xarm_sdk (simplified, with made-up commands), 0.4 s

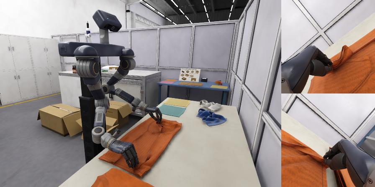R 428 -296 845, 63 -3 -78, 78 -4 63, 0, tips 16 41 124, 22 52 126, 4 48 126, -13 47 122, -27 49 110. L 374 168 860, 58 -4 -81, -81 6 -58, 0, tips 14 -40 125, 22 -52 126, 4 -50 125, -12 -47 122, -27 -49 109. Base. Camera 725 -829 1346, -44 86 -25, 89 46 1
right.set_servo_cartesian([427.9, -296.0, 845.1, 141.2, 0.0, 87.0])
right.set_gripper_position(0)
right.move_thumb(16.2, 40.7, 124.2)
right.move_index(22.3, 52.0, 126.2)
right.move_middle(4.1, 48.3, 125.7)
right.move_ring(-12.7, 46.8, 121.7)
right.move_little(-27.3, 49.1, 109.6)
left.set_servo_cartesian([373.7, 168.1, 859.5, -144.2, 0.2, -94.2])
left.set_gripper_position(0)
left.move_thumb(13.8, -40.0, 124.6)
left.move_index(21.6, -51.6, 126.1)
left.move_middle(3.8, -49.6, 125.3)
left.move_ring(-12.3, -47.2, 122.1)
left.move_little(-27.4, -48.7, 109.4)
base.move(0.0, 0.0, 0.0)

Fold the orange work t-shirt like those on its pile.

right.set_servo_cartesian([423.4, -296.1, 840.7, 140.2, -0.1, 86.9])
right.move_thumb(20.7, 77.1, 103.2)
right.move_index(18.9, 27.6, 114.2)
right.move_middle(5.2, 37.2, 119.3)
right.move_little(-27.2, 49.1, 109.6)
left.set_servo_cartesian([368.6, 168.4, 847.7, -142.1, 0.0, -94.3])
left.move_thumb(20.0, -78.3, 103.3)
left.move_index(18.4, -26.7, 113.4)
left.move_middle(4.8, -40.2, 119.8)
left.move_ring(-12.3, -47.6, 122.0)
left.move_little(-27.3, -48.7, 109.4)
base.move(0.1, 0.0, 0.0)
